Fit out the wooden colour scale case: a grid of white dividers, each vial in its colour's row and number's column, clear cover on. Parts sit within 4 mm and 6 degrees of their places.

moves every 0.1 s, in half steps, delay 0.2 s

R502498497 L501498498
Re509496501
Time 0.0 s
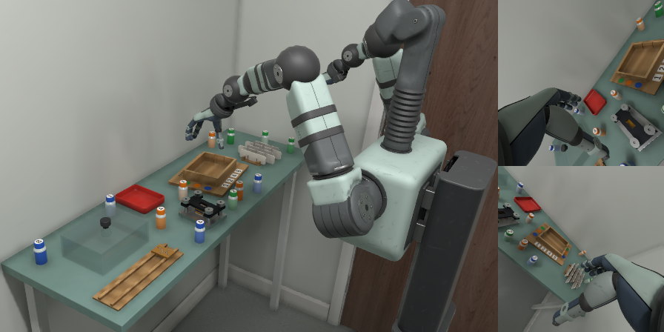C527 R557630621500600500417500555081t513490603i518589604m503590605r489590602e582561548 L477642564500600500583500445081t513510603i518411604m503411605r489410602e526567490

Re526488501
Re538484502
Re538486502
hold
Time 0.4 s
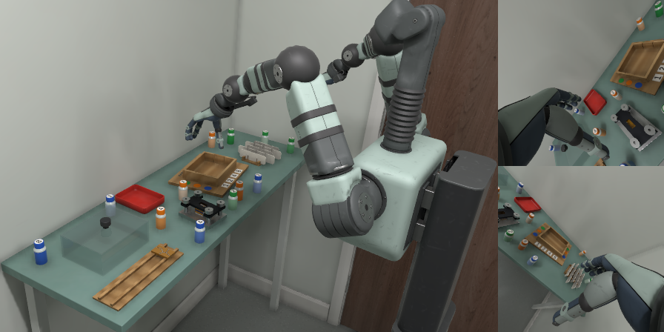C527 R557630621500600500417500555081t513490603i518589604m503590605r489590602e585559548 L477642565500600500583500445081t513510603i518411604m503411605r489410602e526567490

R500498497
hold
hold
hold
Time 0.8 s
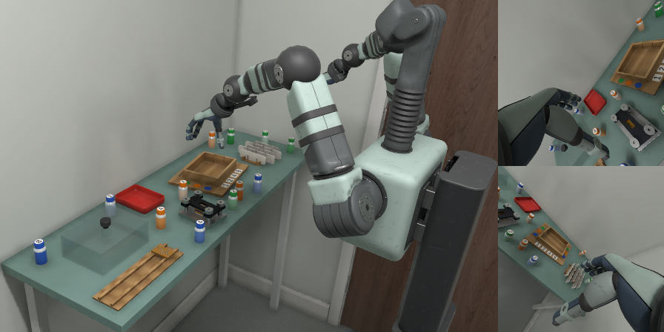C527 R557630621500600500417500555081t513490603i518589604m503590605r489590602e590557548 L477642565500600500583500445081t513510603i518411604m503411605r489410602e526567490

B500500501
B504499508
B510497522
B517496538
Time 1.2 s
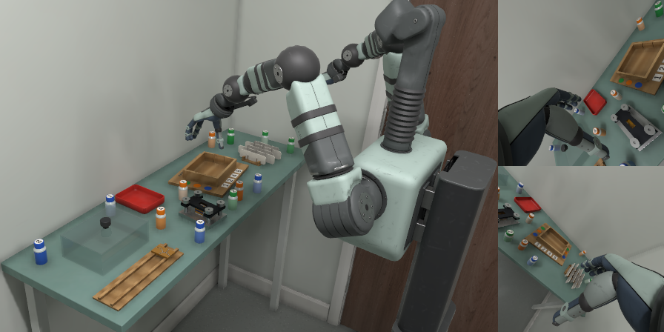C527 R557630621500600500417500555081t513490603i518589604m503590605r489590602e590557548 L477642564500600500584500445081t513510603i518411604m503411605r489410602e526567490

B523495552
B528494563
B531493569
L502498494 B532493571
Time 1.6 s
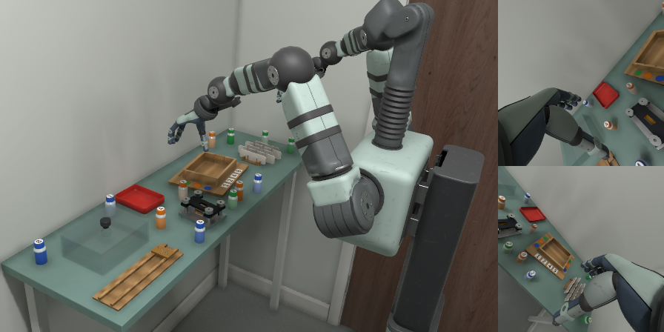C527 R531630621500600500409500542081t513490603i518589604m503590605r489590602e574558553 L460642553500600500591500458081t513510603i518411604m503411605r489410602e520567487

B531494569
B528495564
B524495555
B518496542
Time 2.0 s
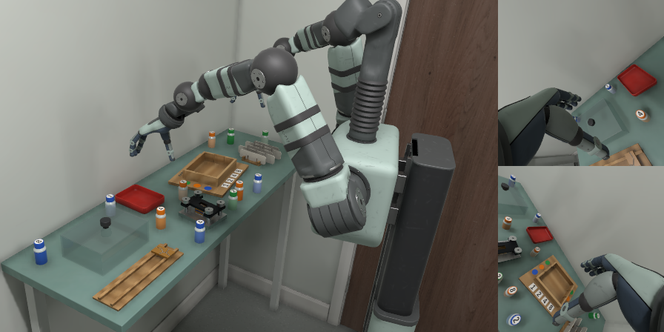C527 R496630614500600500403500523081t513490603i518589604m503590605r489590602e553557556 L441642532500600500597500478081t513510603i518411604m503411605r489410602e513567480

B512497527
hold
hold
hold
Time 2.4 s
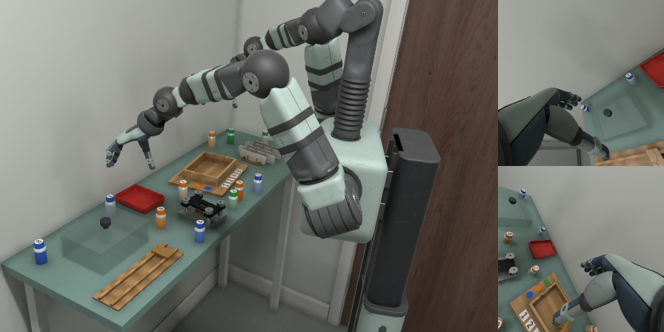C527 R482630608500600500401500514081t513490603i518589604m503590605r489590602e544557556 L434642522500600500599500486081t513510603i518411604m503411605r489410602e511567476

hold
hold
hold
hold
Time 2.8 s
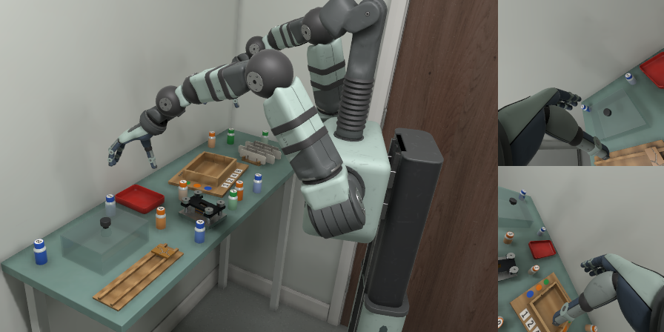C527 R483629608500600500401500514081t513490603i518589604m503590605r489590602e544557556 L435642522500600500599500486081t513510603i518411604m503411605r489410602e511567477

hold
hold
hold
hold
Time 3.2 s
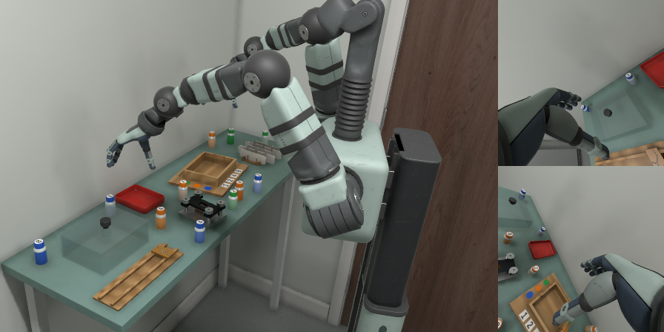C527 R483630609500600500401500514081t513490603i518589604m503590605r489590602e544557556 L434642522500600500599500486081t513510603i518411604m503411605r489410602e511567477

Rr500499500
Ri501500500m501500500r500483501
Ri502500500r501456489
Rm502500500r502447464
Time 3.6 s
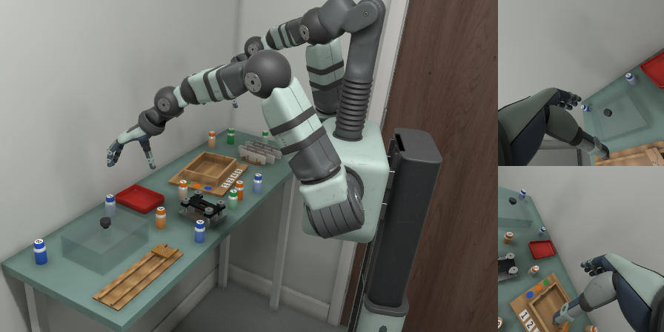C527 R483630609500600500401500514081t513490603i518589604m503590605r489589602e544557556 L434642522500600500599500486081t513510603i518411604m503411605r489410602e511567477

Rr502464455
Rr501487466
hold
Rr500500495
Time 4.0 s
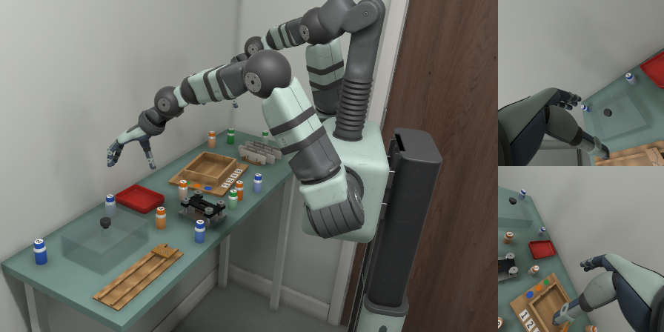C527 R483630609500600500401500514081t513490603i520589604m505590605r491534564e544557556 L434642522500600500599500486081t513510603i518411604m503411605r489410602e511567477

R503500500500502500500t500502501i500496501m500498500
R511510515500510500500t500505501i500492501m500495500
R520522531501518498500t500508501i500490501m500492500
R525532544503528500500t500510501i500489500m500490500
